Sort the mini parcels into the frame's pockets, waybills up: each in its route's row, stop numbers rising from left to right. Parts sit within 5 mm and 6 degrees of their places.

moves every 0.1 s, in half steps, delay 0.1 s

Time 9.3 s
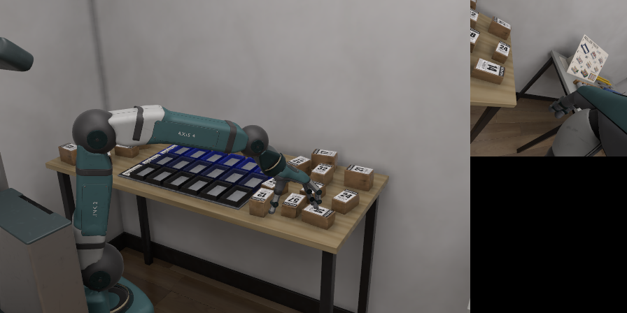C523 R530657536500600501596500527096t515488623i521606624m504606625e420588500

hold
Rt500499499i500502499
Rt500492497i500509496m500505498
Rt498485492i500514492m500514492
Rt499480488i500521487m500516489
Rt500484487i500518485m500515488
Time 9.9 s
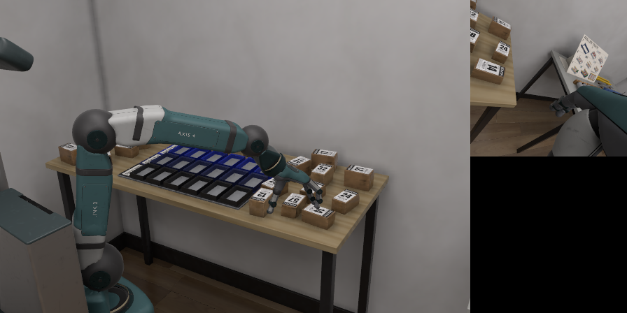C523 R530657536500600501596500527096t514477618i521614621m504616620e420588500

Rt499490491i500513488m500512490
Rt501496494
hold
hold
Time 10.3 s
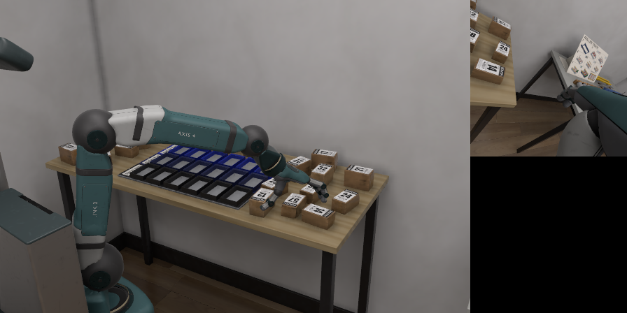C523 R530657536500600501596500527096t515464606i521630607m504630609e420588500

R500498500
R500494500e500494500
R500486500e500486500
R500478500t500500501e500476500
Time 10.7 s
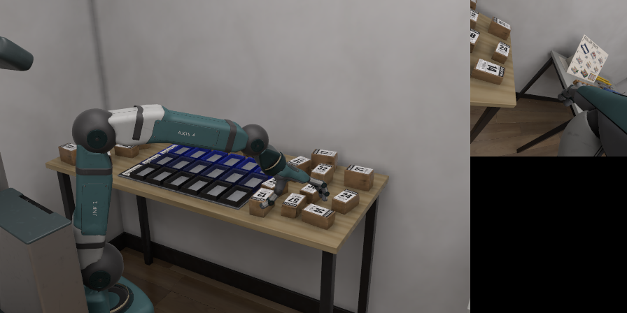C523 R530655536500600501596500527096t515464606i521630607m504630608e420586500

R500472500e500470500
R500466500e500464500
R500460500e500460500
R500452500e500456500
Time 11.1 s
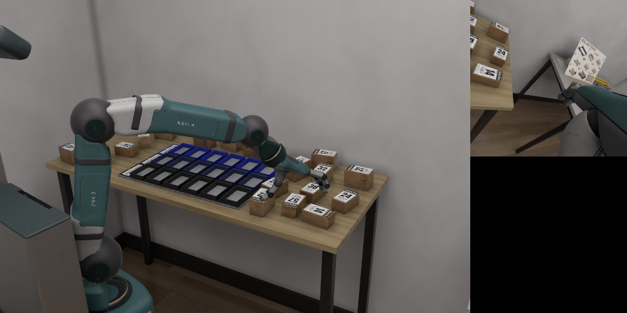C523 R530648536500600501596500527096t515464607i521630607m504630608e420579500

R500448500e498456499
R500448500e498456499
R500450500e498456499
R500456500e500456500
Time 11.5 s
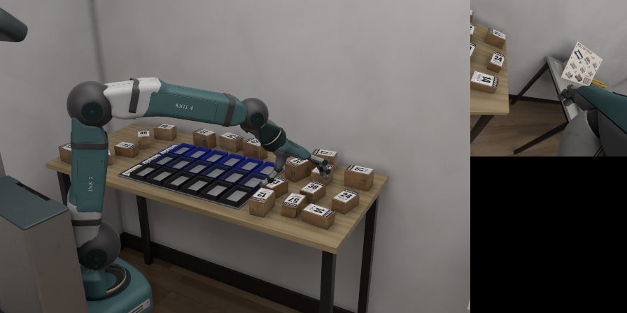C523 R530638536500600501596500527096t515464607i521630607m504630608e419570500

R500458500e500456500
R500458500e500456500
R500456500e500456500
R500454500e500456500
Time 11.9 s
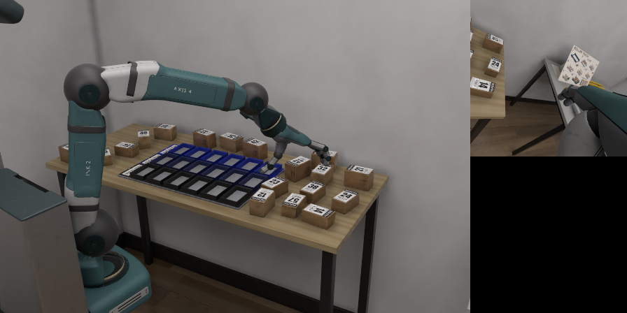C523 R530629536500600501596500527096t515464607i521630607m504630608e419561500

R500456500e500456500
R500456500e500456500
R500458500e500456500
R500454500e500456500
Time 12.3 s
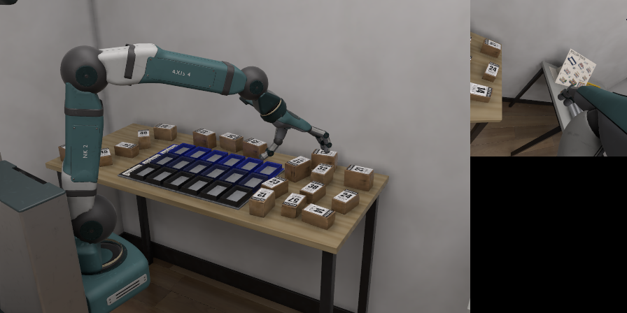C523 R530620536500600501596500527096t515464607i521630607m504630608e419552500

R500456500e500456500
R500458500e500456500
R500456500e500456500
R500456500e500456500
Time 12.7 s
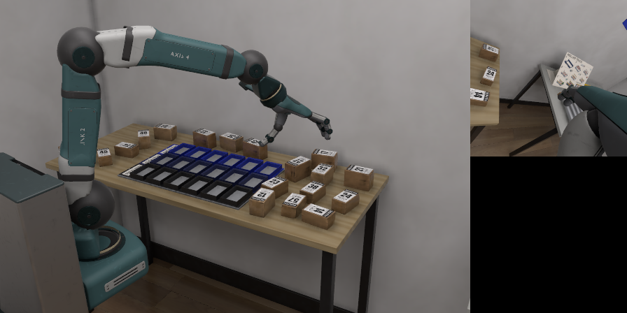C523 R530611536500600501596500527096t515464607i521630607m504630608e419543500

R500456500e500456500
R500460500e502456501
R500456500e500456500
R500456500e500456500
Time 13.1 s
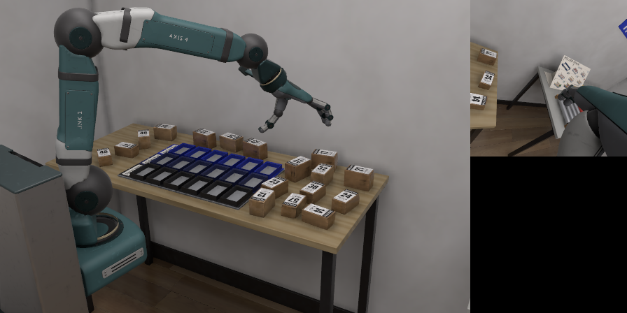C523 R530602536500600501596500527096t515464607i521630607m504630608e419534500

R500454500e500456500
R500456500e500456500
R500456500e500456500
R500456500e500456500
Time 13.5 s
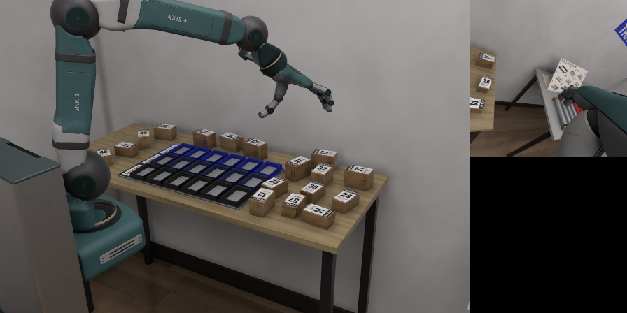C523 R530592536500600501596500527096t515464607i521630607m504630608e419525500

R500454500e500456500
R500454500e500456500
R500456500e500456500
R500458500e502456501
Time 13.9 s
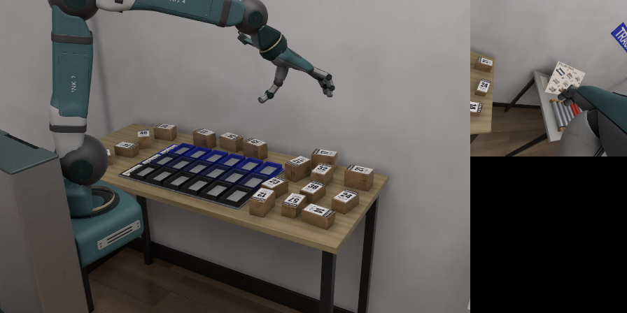C523 R530583536500600501596500527096t515464607i521630607m504630608e419515500

R500458500e502456501
R500458500e500456500
R500456500e500456500
R500456500e500456500
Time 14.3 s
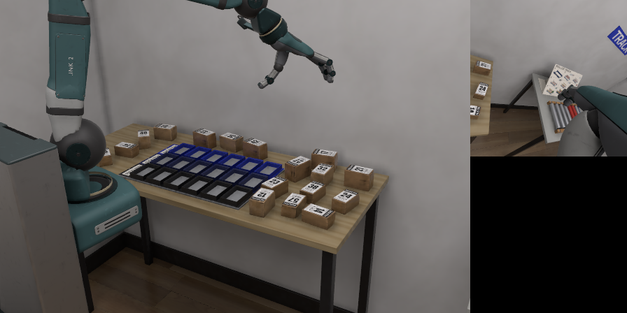C523 R530574536500600501596500527096t515464607i521630607m504630608e419506500

R500456500e500456500
R500458500e500456500
R500460500e502456501
R500466500e502456501
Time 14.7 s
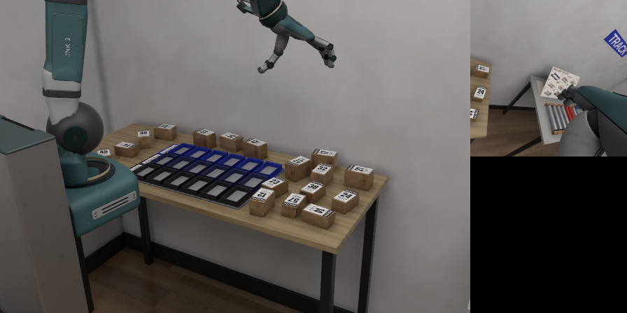C523 R530565536500600501596500527096t515464607i521630607m504630608e419497500

R500474500e502464501
R500482500e502478501
R500488500e500488500
hold
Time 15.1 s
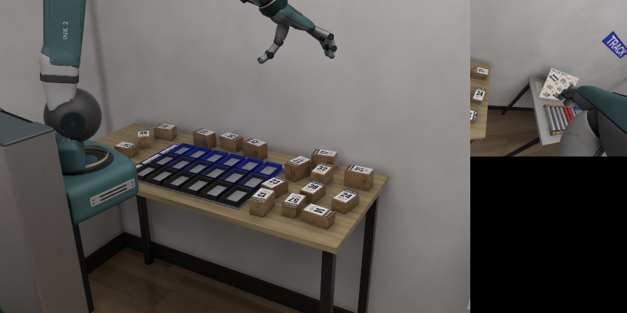C523 R530561536500600501596500527096t515464607i521630607m504630608e420492500

hold
hold
hold
B500500502
B501500509
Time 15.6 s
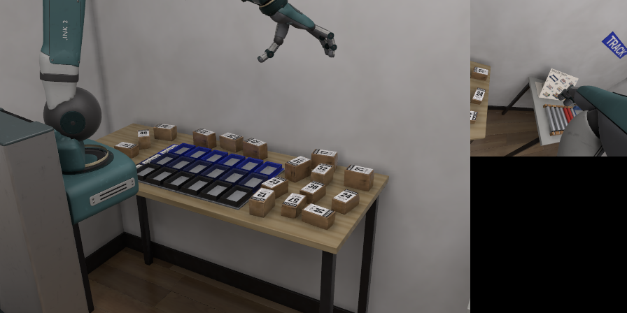C523 R530561536500600501596500527096t515464607i521630607m504630608e420492500

B501500518
B502500528
B502500537
B503500546
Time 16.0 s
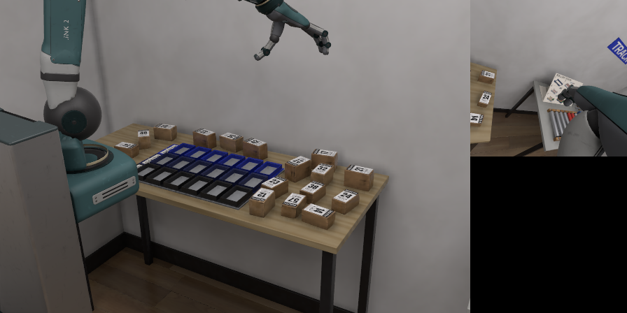C523 R526561546500600501594500534096t515464607i521630607m504630608e419492502

R499498502 B503500553
B504500561
R499500502 B505500567
B505500573
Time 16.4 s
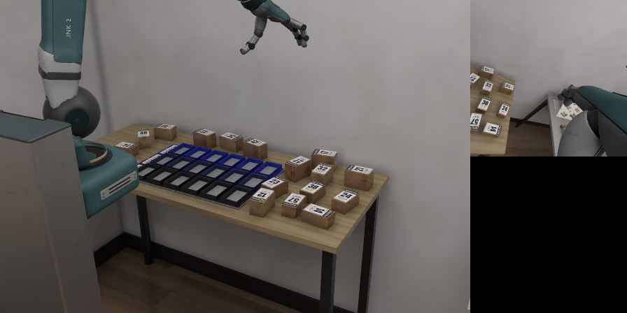C523 R515561568500600501587500549096t515464607i521630607m504630608e417492506

B505500578
B505500581
B506500584
R499498502 B506500586
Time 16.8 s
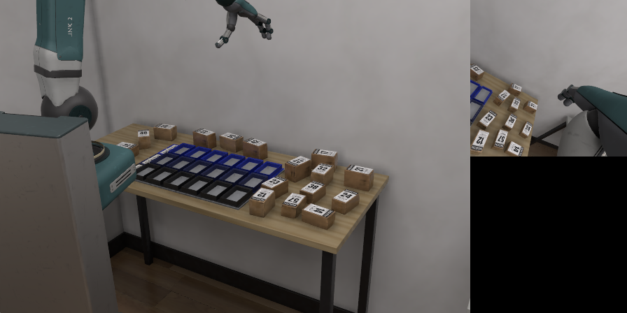C523 R494561593499600501574500568096t515464607i521630607m504630608e413492511

B506500587
B506500587
B506500585
B505500583
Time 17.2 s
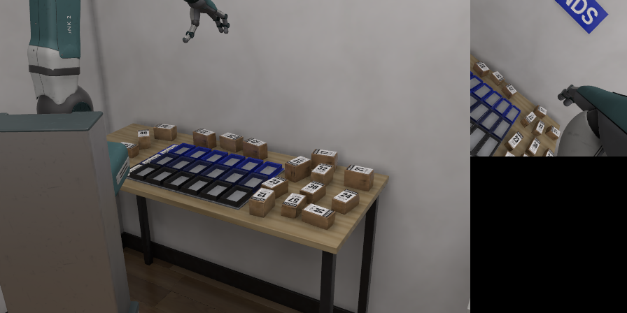C523 R466561615499600501555500584096t515464607i521630607m504630608e408492516

B505500580
B505500576
B505500570
B505500564
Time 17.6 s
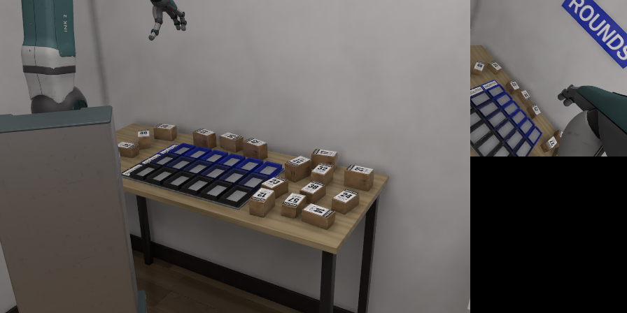C523 R438561628499600500535500594096t515464607i521630607m504630608e402492518

R500500500 B504500556
B503500549
B503500540
R503500499 B503500532
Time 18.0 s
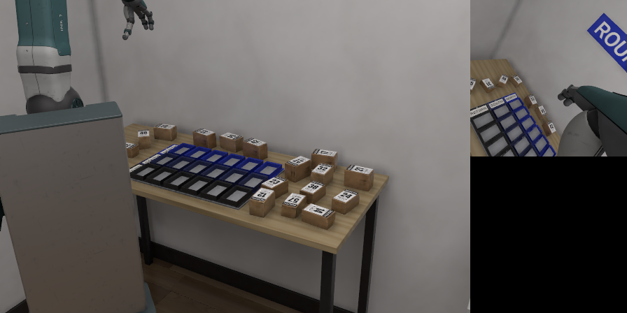C523 R418561633499600500521500598096t515464607i521630607m504630608e398492519

B502500522
B501500513
B501500504
R501500498 B506500498
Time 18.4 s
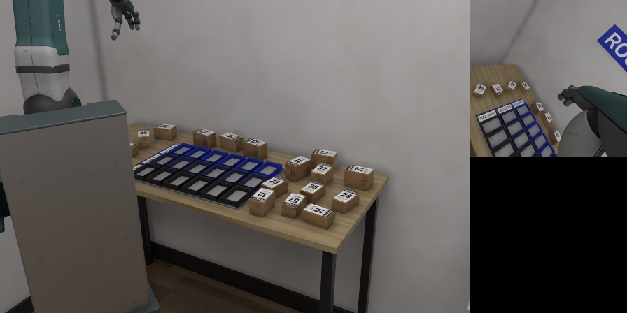C523 R411561635499600500517500599096t515464607i521630607m504630608e397492520

B515500493
B525500490
B534500488
B543500486
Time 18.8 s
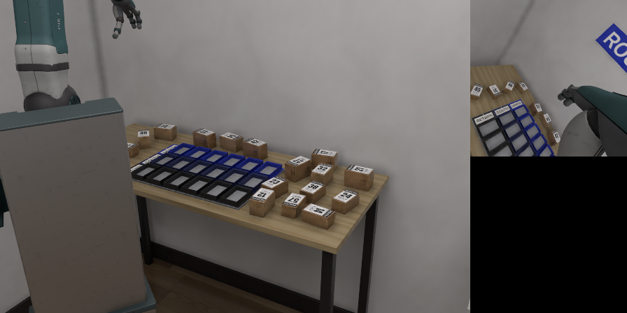C523 R412561642499600500520500598096t515464607i521630607m504630608e394492528

B550499483
B556499479
R503500504 B562499478
B567499477
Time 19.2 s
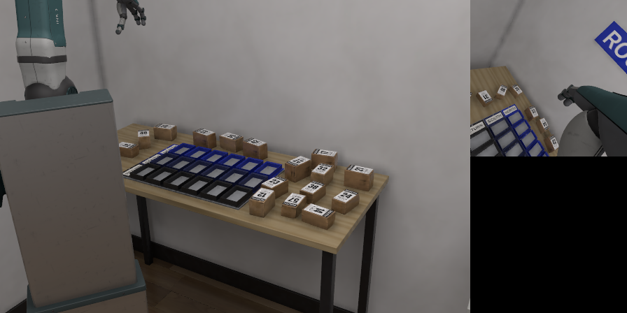C523 R411561663499600500525500597096t515464607i521630607m504630608e387492549

B570498474
B573498472
B574498473
B574498474
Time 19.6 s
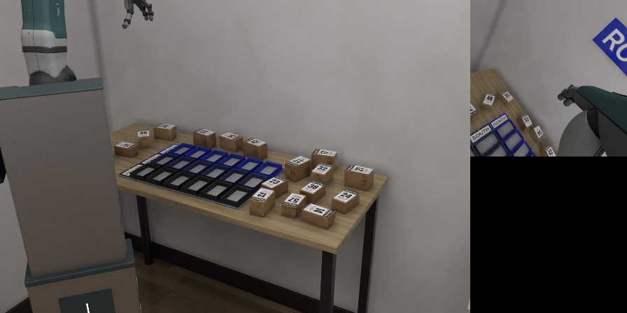C523 R413561689499600500533500595096t515464607i521630607m504630608e380492578

B572498473
B569498475
B565499476
B560499479
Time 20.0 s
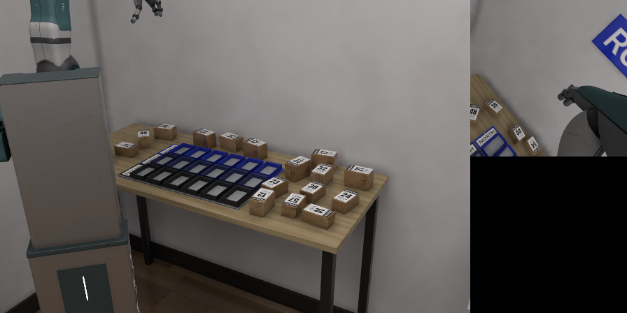C523 R417561715499600500540500592096t515464607i521630607m504630608e376492606

B555499480
B548499482
R499500497 B540499485
B531499489
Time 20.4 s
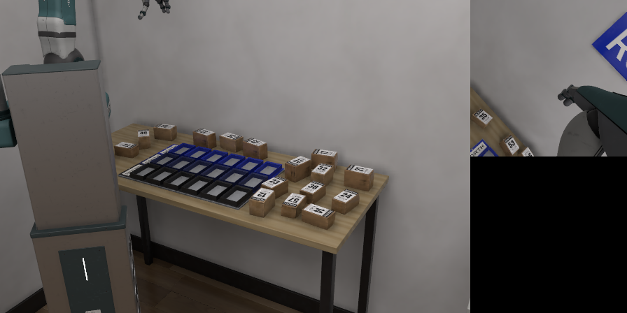C523 R420561733499600500545500590096t515464607i521630607m504630608e374492626

B523500493
B513500496
hold
hold
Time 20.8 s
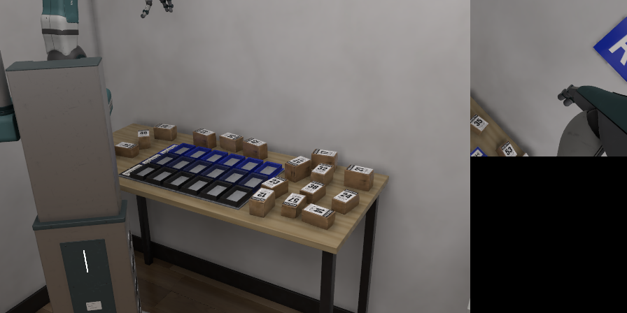C523 R421561738499600500546500589096t515464607i521630607m504630608e373492632

hold
hold
hold
hold
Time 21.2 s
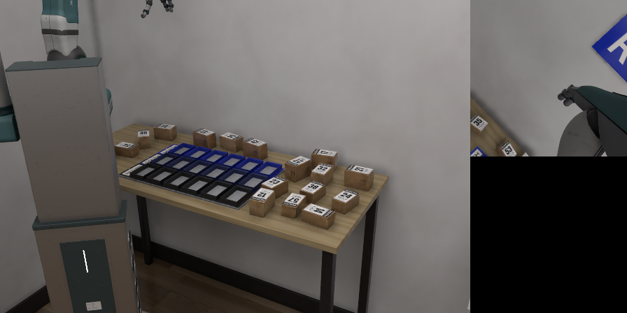C523 R421561738499600500546500589096t515464607i521630607m504630608e373492632

hold
hold
hold
R518520485499502497500t500503503i500496504m500496504
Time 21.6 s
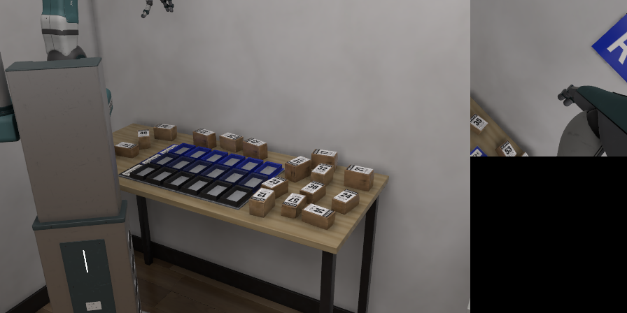C523 R422561737499600500546500589096t515464607i521630607m504630608e373492632

R537540466498504495500t500510509i500487510m500488510
R557562447499506493500t500512509i500487510m500488510
R572578437499508490500t500511507i500486509m500487509
R577588431497510489500t500507504i500489507m500488507
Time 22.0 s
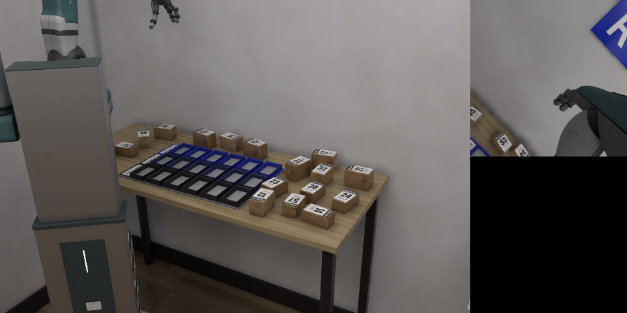C523 R432573728504600500550498587096t515475616i521616618m504617619e374492631

R581588428497510489500i500495503m500494503
R583590425495510488500t500503502i500496502m500496502
R583590425495510488500t500504502i500498501m500498501
R583590425495510488500t500505503i500498501
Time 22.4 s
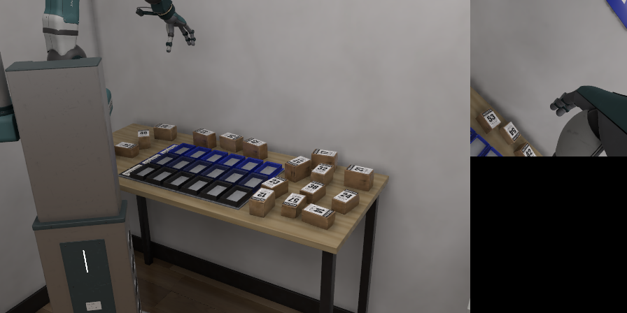C523 R448591714511599496556497583096t515481620i521609622m504610623e379492635

R585588426495510488500t500509502i500490503m500494501
R585588426492510489500t500503501i500500501m500500501
R584590423492510489500t500510503i500495502m500497501
R583590425492510489500t500498500i500504499m500502500
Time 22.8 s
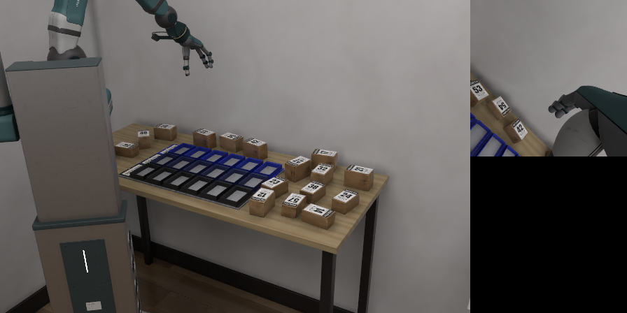C523 R464609700518598491561496579096t515488622i521606624m504607625e391496641

R583590425492510489500
R583590425492510489500
R583590425491508488500
R583590425490508490500t500499500
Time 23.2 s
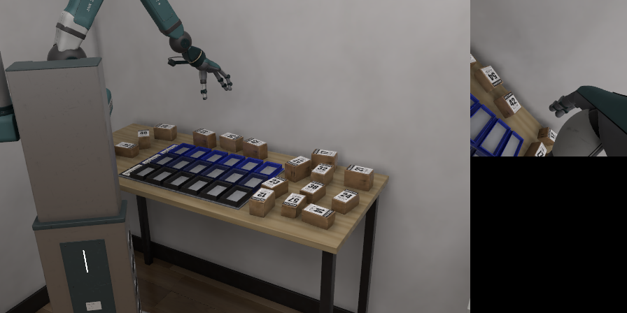C523 R481628685524596484566496575096t515486622i521608623m504608624e409504645

R583590425490508490500
R583590425490508490500
R580590426490506490500
R580590426489506491500
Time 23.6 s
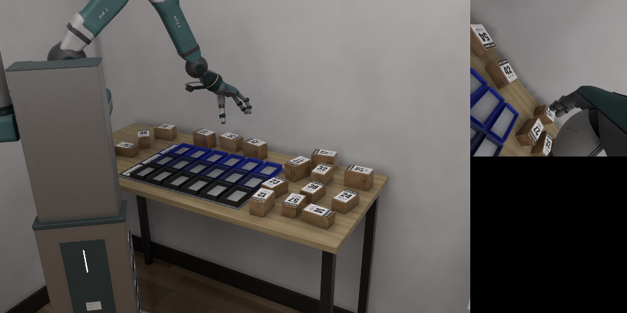C523 R497646670529593476570497572096t515485622i521608623m504608624e427518645

R582590426489506491500
R581592428489504491500
R577594431489504491500
R573598435489502491500
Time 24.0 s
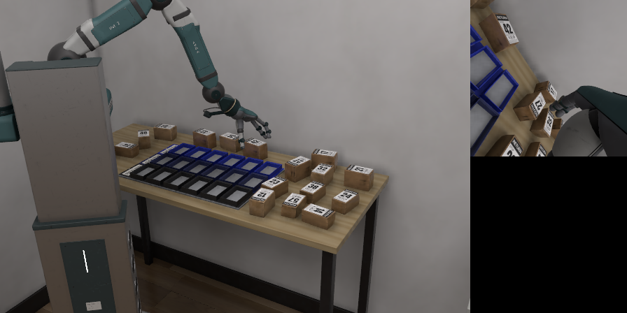C523 R514665655532589468572499569096t515485622i521608623m504608624e442537641

R564600442490502492500
R547590457493502496500
R528570474495500497500
R513540489
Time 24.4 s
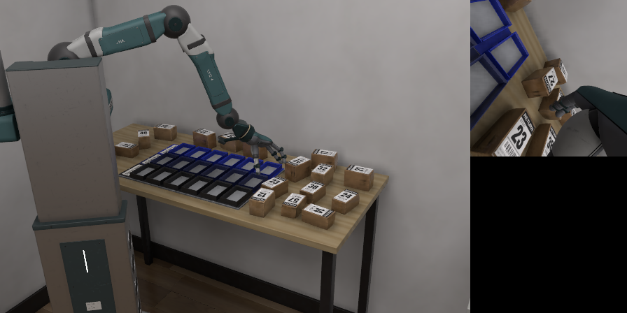C523 R524683646534587463573501569096t515485622i521608623m504608624e450555637

R504516497499500497500
hold
hold
R502512501498498499500
